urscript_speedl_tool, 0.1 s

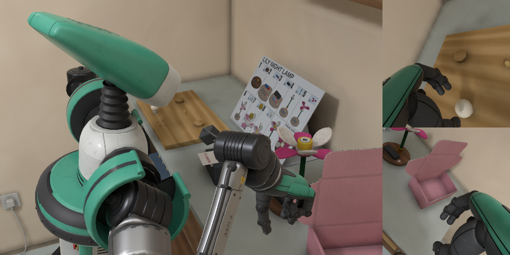R 135 514 592, 0 100 -1, 81 1 59, 37, tips 15 21 124, 24 73 126, 6 73 126, -10 40 66, -21 39 60. L -192 751 1688, -1 100 0, -43 0 -90, 47, tips 15 -16 124, 24 -78 125, 6 -77 125, -10 -40 66, -21 -39 60. Base. Camera 1649, -2 47 88, 100 4 0

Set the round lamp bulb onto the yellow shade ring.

speedl(in_tool([0.000, 0.000, 0.000, 0.00, 0.00, 0.00]), a=5) # right
rq_move(156) # right
set_thumb([0.000, 0.000, 0.000]) # right
set_index([0.000, 0.000, 0.000]) # right
set_middle([0.000, 0.000, 0.000]) # right
set_ring([0.000, 0.000, 0.000]) # right
set_little([0.000, 0.000, 0.000]) # right
speedl(in_tool([0.010, 0.004, 0.023, 0.00, 0.00, 0.00]), a=5) # left
rq_move(130) # left
set_thumb([0.000, 0.000, 0.000]) # left
set_index([0.000, 0.000, 0.000]) # left
set_middle([0.000, 0.000, 0.000]) # left
set_ring([0.000, 0.000, 0.000]) # left
set_little([0.000, 0.000, 0.000]) # left
set_base([0.000, 0.000, 0.00])
